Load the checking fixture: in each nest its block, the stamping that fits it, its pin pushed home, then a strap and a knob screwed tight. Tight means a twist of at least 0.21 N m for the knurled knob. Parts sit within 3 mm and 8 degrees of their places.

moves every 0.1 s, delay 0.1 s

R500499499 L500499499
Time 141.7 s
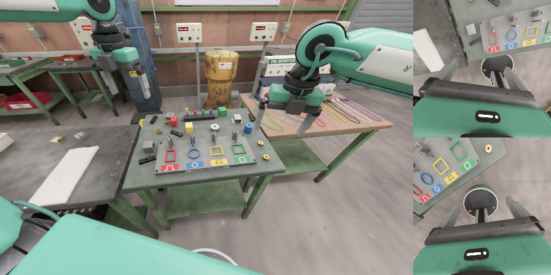C544 R552563327500600500597500477110e632522280 L438547354500600501597500477110e373491286

B504499505
L501499498 B513496517
R501500500 B525492533
B537488547
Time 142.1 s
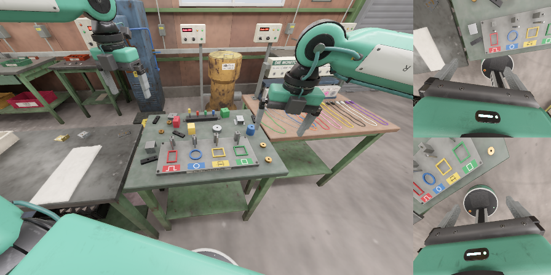C543 R552563328500600500597500477110e632522279 L438547355500600501597500476110e374491288

B545486558
B550486565
B551486566
B548486562
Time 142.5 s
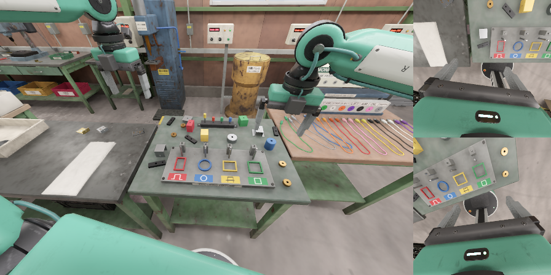C544 R552563327500600500597500477110e631522274 L438547355500600500597500477110e373491287

B542488555
B532491543
L499498497 B521494528
hold
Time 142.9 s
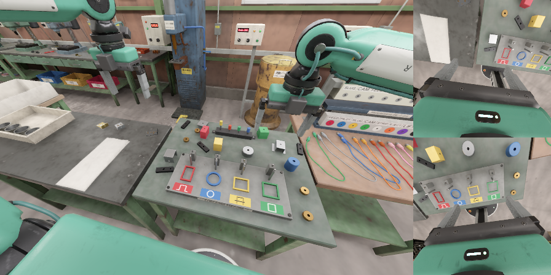C544 R552563326500600500597500477110e631521279 L438547354500600500597500477110e373491285

hold
hold
hold
hold
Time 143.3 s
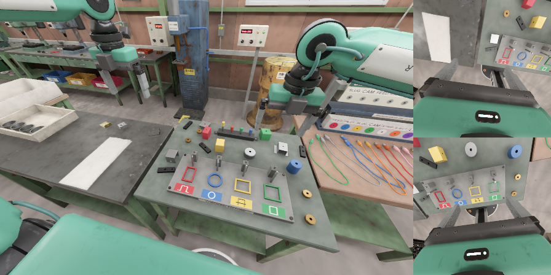C544 R552563327500600500597500477110e632522281 L438547354500600501597500476110e373491287

hold
hold
hold
hold
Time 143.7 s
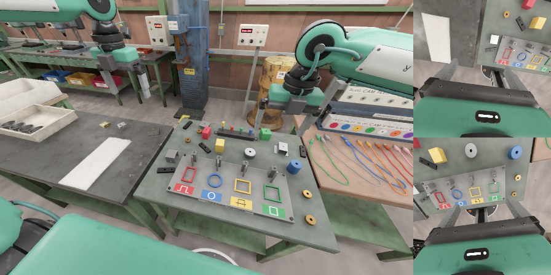C544 R552563327500600500597500477110e632522280 L438547354500600500597500476110e373491286

L499499499
L497499499
L494498499500499499500
L490496498501499498500
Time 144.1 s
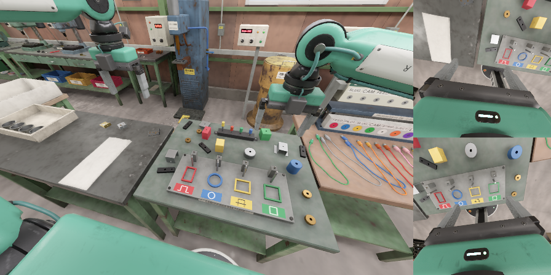C544 R552563327500600500597500477110e632522280 L437547354500600500597500477110e373491286

L486496497501499498500e491505492
L483496496501499498500e490505490
L481495496502499497500e487509489
L479496496502499496500e484512487
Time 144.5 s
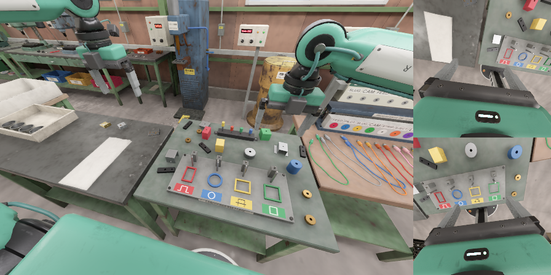C544 R552563327500600500597500477110e632522280 L429545353505600502598496478110e366495281

L477497495502499496500e483515487
L475498494501500496500e482518486
L475500493501500495500e482521486
L476502493502500494500e481524485
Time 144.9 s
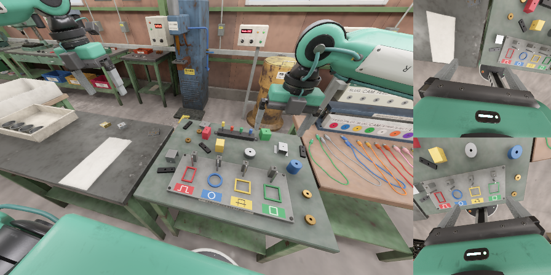C544 R552563327500600500597500477110e632522280 L419545352511599504597490479110e360501276

L477504493502501493500e481527487
L479507492501503493500e481531489
R501500499 L481509493501504493500e482534490
L485511494502504492500e485537494
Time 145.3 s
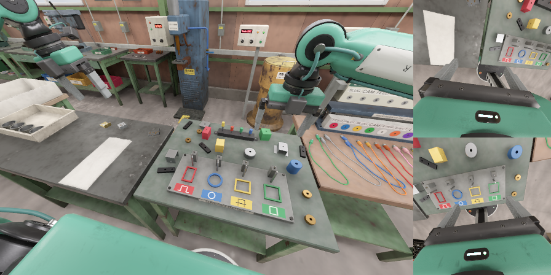C544 R552563327500600500597500477110e632522281 L408548349524597506594479475110e349519268

L490513495502505492500e487539498
L495515496502507492500e489540501
L500516498502509491500e492542506
L506516499502511491500e496542512
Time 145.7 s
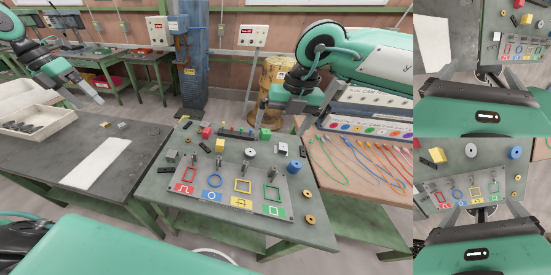C544 R552563327500600500597500477110e632522280 L405554348535593507589469466110e345533267

L512515501503512492500e499541517
L519514502503513493500e503542520
L525512503504515493500e507542528
L530511505504516493500e511539532
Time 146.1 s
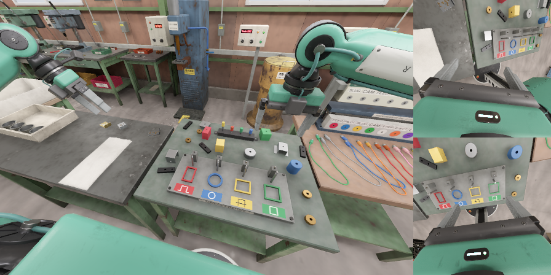C544 R553564327500600500597500477110e632522280 L413562350549587502574460446110e345556277

L535509508505517494500e516536537
L541507511505518495500e522533544
L547508514505519496500e527527547
L553511517504518497500e532520549
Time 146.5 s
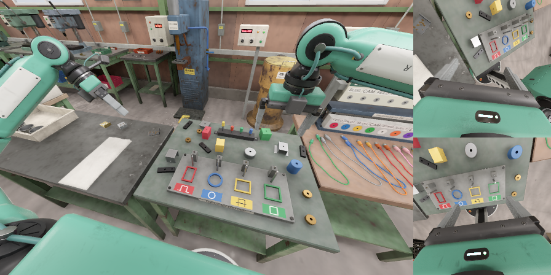C544 R553563327500600500597500477110e632522280 L431566355555583493553459425110e354568295

L557514520504518498500e537516550
L560516521504517499500e540509549
L562517519503516501500e543503547
L563517516504515503500e544495544
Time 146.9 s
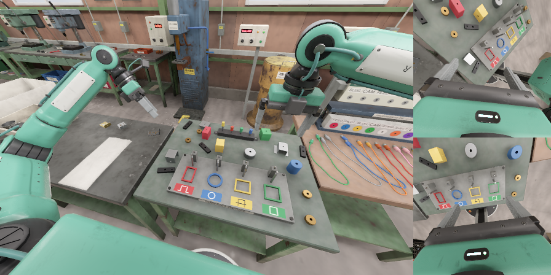C544 R552563327500600500597500477110e632522280 L453572363553583484533462413110e366572311

L562516513505515505500e546491541
L559515510505515506500e547488537
L556513507506514507500e547484533
L551512505508513508500e545481528
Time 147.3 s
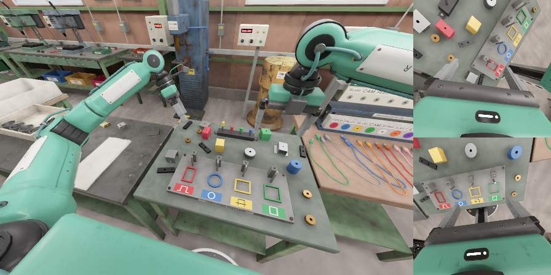C544 R552563327500600500597500477110e632522280 L483580370539589478512471405110e391567332

L546510504508512509500e542479523
L542508503508511509500e540477519
L537508502508511509500e539476516
L532506502508510509500e536478513
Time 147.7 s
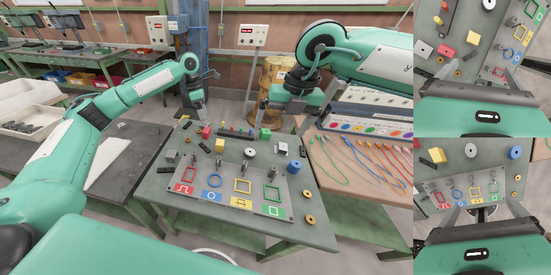C544 R552563327500600500597500477110e632521280 L501584371522596483497483401110e409556341

L527504503508509508500e533480509
L522503502508508508500e530481507
L518503502508506507500e527481505
L515501502507505506500e522484503
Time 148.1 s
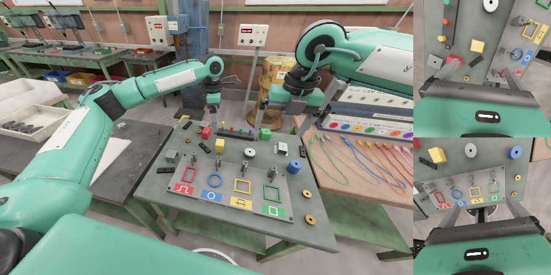C544 R552563327500600500597500477110e632522280 L512586373509599492486494401110e421548344

L511501502505505506500e520488502
L509500502504504505500e516489501
L506499501504503503500e513491501
L504499500503502502500
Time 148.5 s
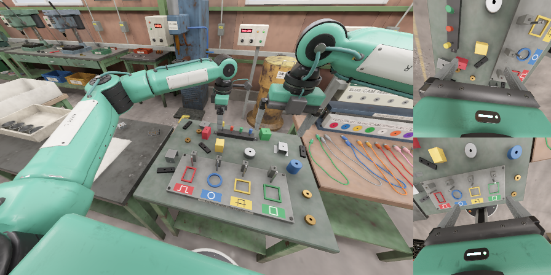C544 R552563327500600500597500477110e631521280 L516587374501600499481499402110e428542345

hold
hold
hold
hold
hold
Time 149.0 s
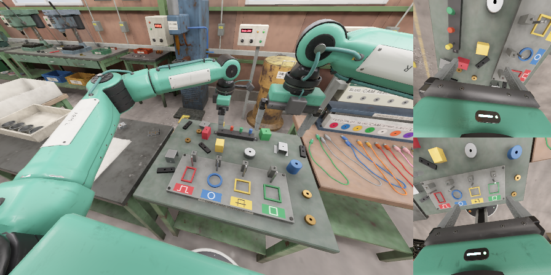C544 R552563327500600500597500477110e632522280 L517587374500600500480500402110e429542345

L499498498
hold
hold
L499499499
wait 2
R502502500 L499504499
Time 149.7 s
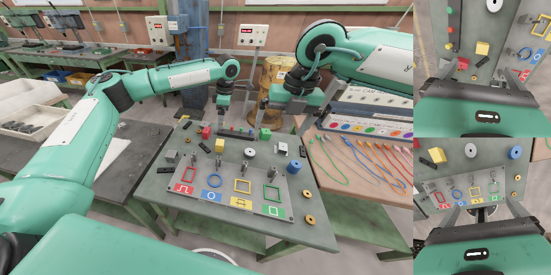C544 R552563327500600500597500477110e632522280 L516586374500600500480500402110e429542345

R506507501 L499510499500500500460
R513515503 L500521499500500500460
R519522504500500500460 L500531499500500500466
R526528506500500500460 L500540499
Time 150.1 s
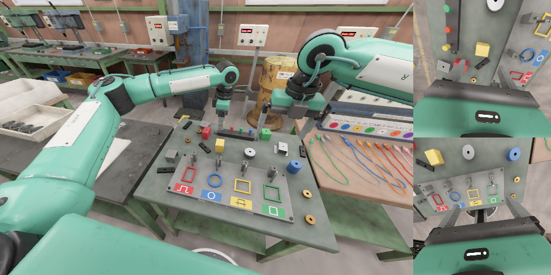C544 R558570328500600500597500477110e635526278 L516596374500600500480500402066e428547345

R530534507500500500460 L500543499e500521501
R532536508500500500475 L499539499e501518501
R532536508e508514492 L499531499e501515500
R532536508e513521487 L499522498
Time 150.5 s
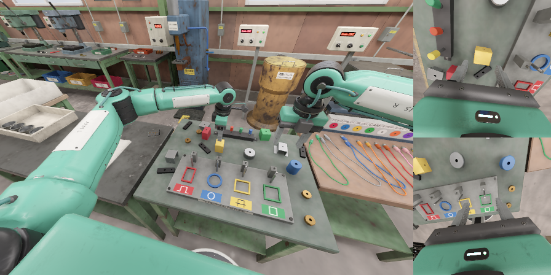C544 R571586332500600499597500477063e642535272 L516613374499600500480500402066e428555345

R532535508e513525487 L499512499
R533537508e511523488 L500506499
R532535508501500500500e509518489
R530534508e508515489
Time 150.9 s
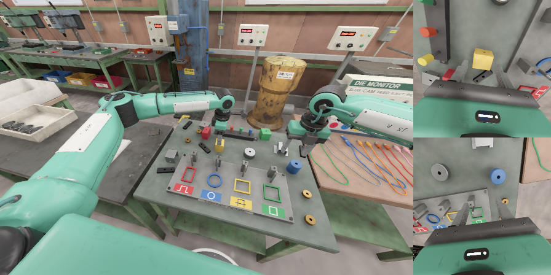C544 R586602336500600500597500477063e648544266 L516617374500600500480500402066e428557345

R528533507
R524527507
R519521505
R513514503
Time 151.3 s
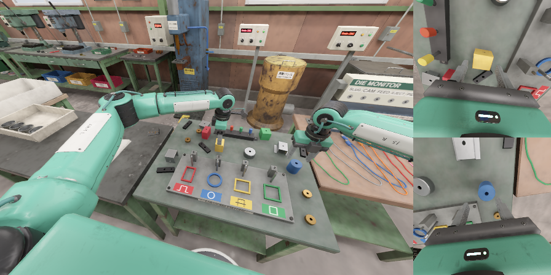C544 R597614339500600500597500477063e650549262 L516616374500600500480500402066e428556345

R507508501
R502502500
hold
R499499499
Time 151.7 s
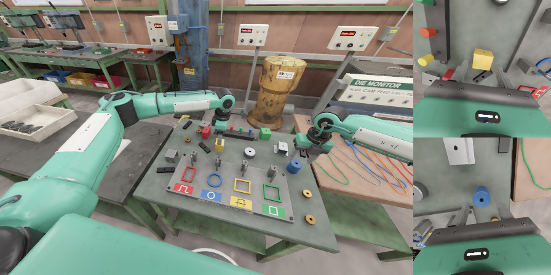C544 R599617340500600500597500477063e650550262 L516616374500600500480500402066e428556345

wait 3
R498498499
hold
R498498499
hold
hold
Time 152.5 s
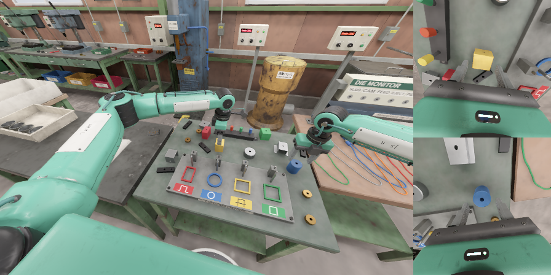C544 R599616340500600500597500477063e650550262 L516616374500600500480500402066e428557345

R499504499 L498507499500499500500
R499511500 L498515499
R499516500 L498519499e502507500
R499517500 L499519499
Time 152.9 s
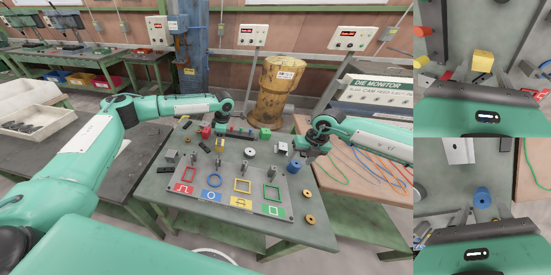C544 R599621340500600500597500477063e650552262 L516622374499600500481500402066e428559345

R499515499 L499514499
R499512499 L499509499500500499460
R500507499 L499503499500500499460
R499504499 L499500499500500500460
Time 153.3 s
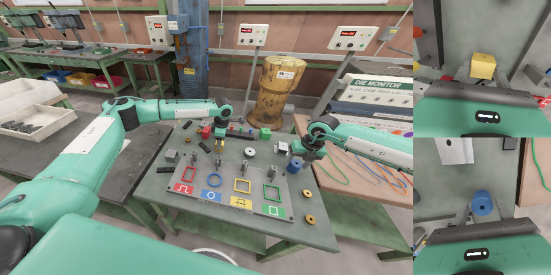C544 R599626340500600500597500477063e650554263 L516626374500600500481500402050e428561345

L499499499501500500490
L499499499500500500490
L499499499500500500490
R499499500500501500460
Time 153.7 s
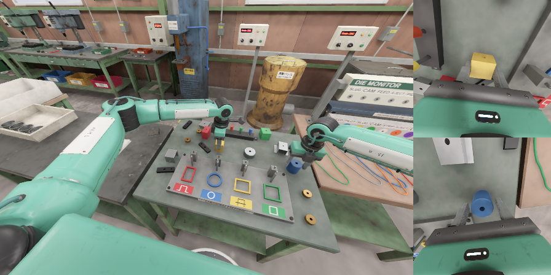C544 R599627340500600500597500477063e650554263 L516626374500600500481500402050e428561345

R500499499500501500460
R500499499500500500460
R499499499500500500490
R499499499500500500490
R499499499500500500490
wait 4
L500488497500498500500
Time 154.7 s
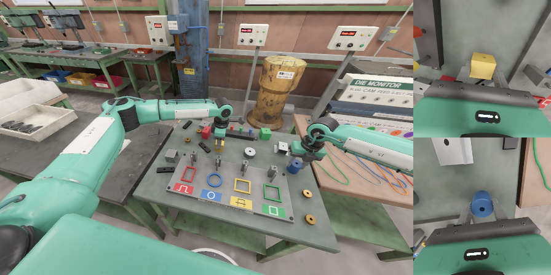C544 R599627340500600500597500476046e650554263 L516626374500600500481500402050e428561345

L501477494500496500500
L504476487501490500500
L506481479500485500500
L508483475500482500500
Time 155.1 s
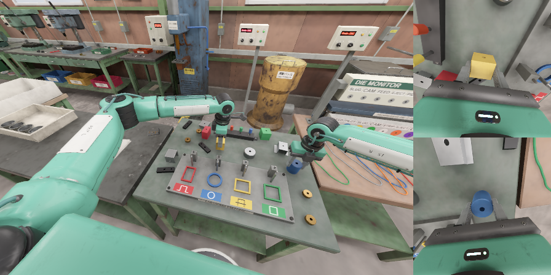C544 R599627340500600500597500476046e650554263 L517620371500600500489500401050e427558345

L508484475500481500500
L507485475500482500500e506491501
L507485475500482500500
L507485476500482500500
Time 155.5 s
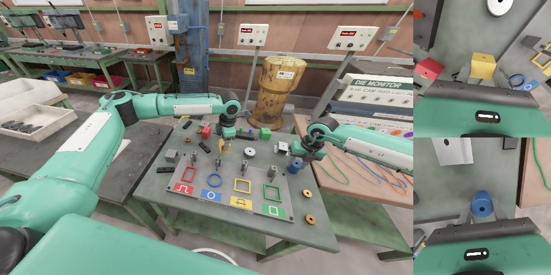C544 R599627340500600500597500476046e650554263 L521613361500600500516500401050e429555345

L507485476499482500500
L507485475499481500500
L507485475500481500500
L507485475500482500500
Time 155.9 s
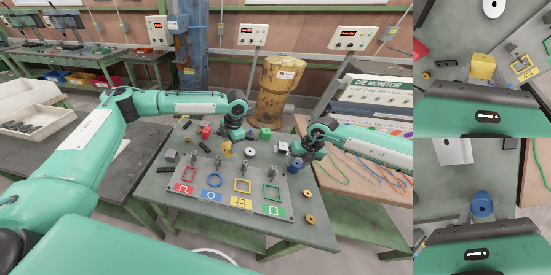C544 R599627340500600500597500476046e650554263 L525607349500600500547500412050e432551346

L507485475500482500500
L507486475500482500500
L507486476500482500500
L507485476500481500500
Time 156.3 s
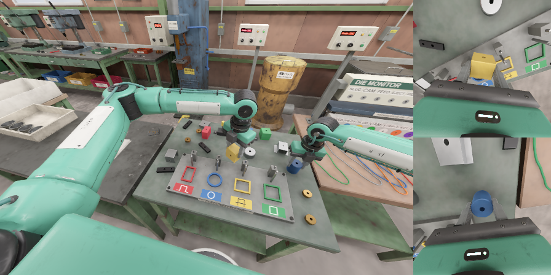C544 R599627340500600500597500476046e650554263 L528601338500600500569500428050e436548346

L507485476500481500500e511490500
L507485475500482500500e513488499
L507486476500482499500e512490499
L506490477500483500500
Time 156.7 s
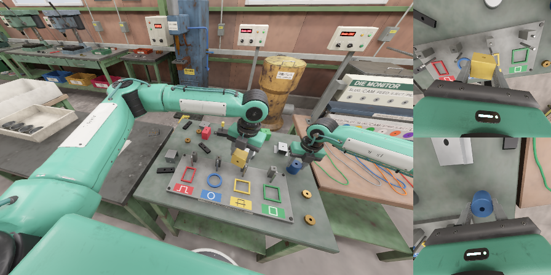C544 R599628340500600500597500476046e650555263 L531597329500600500585501447050e440545346

L506494480500485500500
L505503482500487500500
L503510486500490499500
L502519490500493499500
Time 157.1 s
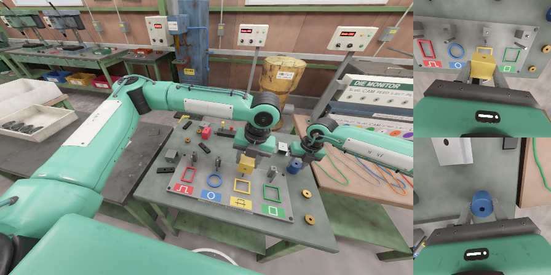C544 R599628340500600500597500476046e649555263 L535597320500600500595500470050e446545346

L501527493500495500500
L500532495
L499532497500499500500
L498524499
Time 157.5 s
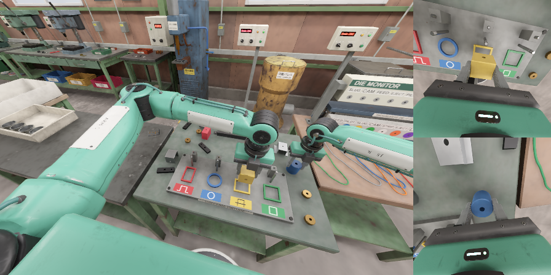C544 R599628340500600500597500476046e649555263 L536608317500600500597500476050e447550346

L498514499e500507500
L499505499e500502500
L499500499
hold
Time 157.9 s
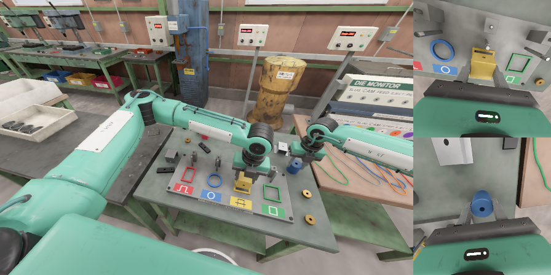C544 R599628340500600500597500476046e650555263 L536616317500600500597500476050e448554346

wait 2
L499499499
L499501499
L500504499
L500505499501500499500
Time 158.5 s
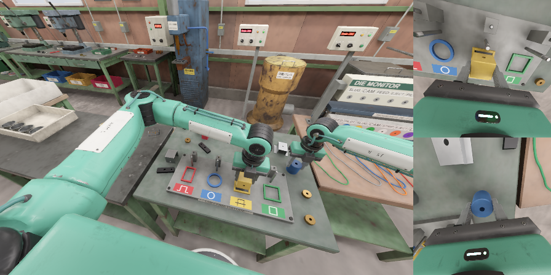C544 R599628340500600500597500476046e650555263 L535616317500600500597500476050e448555346

L499507499
L498508500
L499507500
L499504499
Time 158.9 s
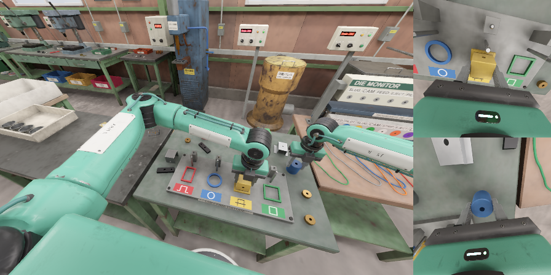C544 R599628340500600500597500476046e650555263 L536621317501600501597500476050e448558346

L499501499
hold
hold
L499500499500499500510
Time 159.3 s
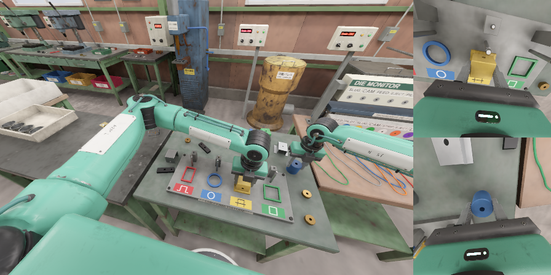C544 R599628340500600500597500476046e650555263 L536622317501600501597499476050e448558346

hold
hold
hold
R499496500 L499495500
R499491499 L499488500
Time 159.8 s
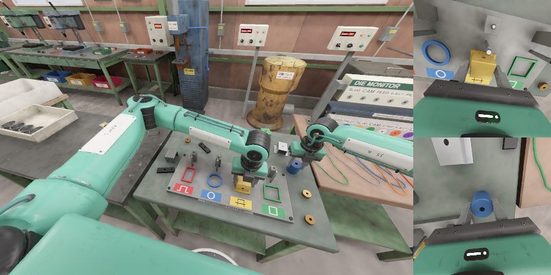C544 R599628340500600500597500476046e650555263 L536622317501600501597500477060e448558346

R498482499 L498478500500501500500
R498471499 L496469500500502500500
R497463499e500493501 L491468503500504500500e491480500
R494460498e499485501 L484474506500508500500
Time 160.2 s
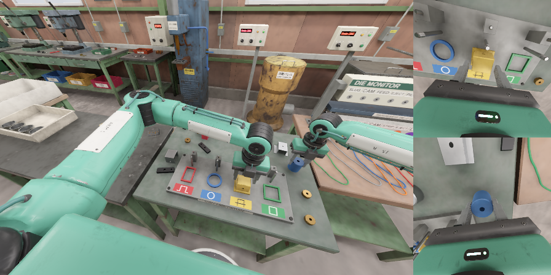C544 R599621340500600500597500476046e650552262 L535613317501600501597500476060e447554346

R489463497e497482504 L477484510500512500500
R482466497e495483507 L470493513500515500500
R475473495 L467498515500517500500
R469478494 L466498516500518500500
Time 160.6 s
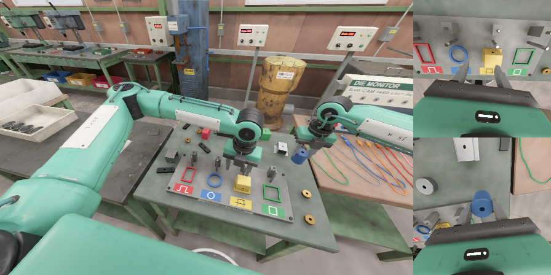C544 R593604339500600500597500476046e648544264 L524606323501600501590500457060e432549346

R462485492 L466499516500518500506
R455490491 L466500516500518500500
R450494491 L466500516500518500500
R447497490e479495529 L466500516500518501500
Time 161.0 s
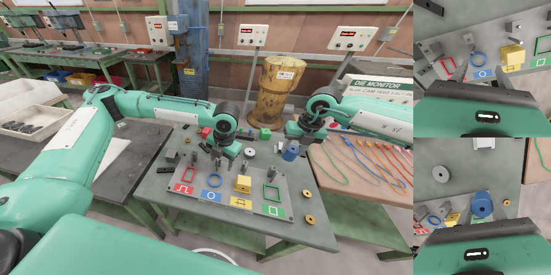C544 R576599336500600500597500476046e643542273 L510606330501600500575499433066e415550343

R445499490e475493531 L466500516500518501500
R445499490 L466500515500519500500
R446498489 L466499515501519500500e466499487
R446498489 L466499516501518500500
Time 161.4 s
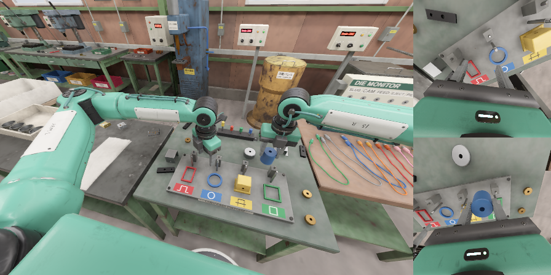C544 R555598332500600500597500476046e635540283 L497606336501600500556499417066e404551339

R446498489 L466499516500518500500
R446499490 L467500516500518501500
R447499490 L467500516500518501500
R449500490 L467499515500518500500
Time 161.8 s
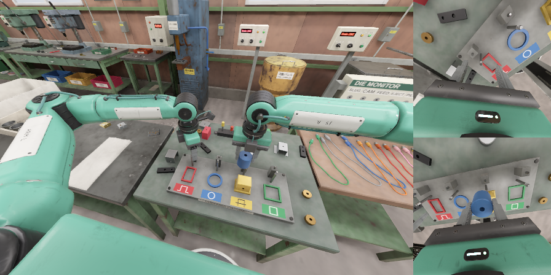C544 R532599328500600500597500476046e620538297 L482606344501600500531500405066e390551333

R455505491e461501522 L467499515500518500500
R464513492e468505517 L468499515501518500500
R476522495e478511512 L469500515501518500500
R488531497 L471502515500517501500
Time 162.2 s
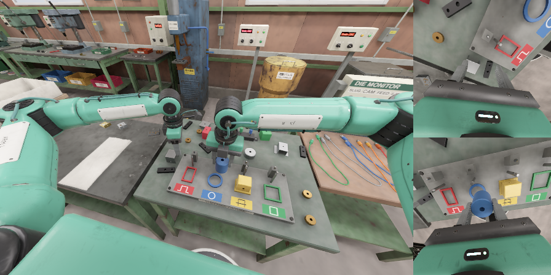C544 R511603324500600500597500476046e601540307 L466606352501600500501500400066e376552323

R496531498 L477510512500514501500e487501489
R500524498 L485521507501509500500
R501513499 L492526503501505500500
L498523499
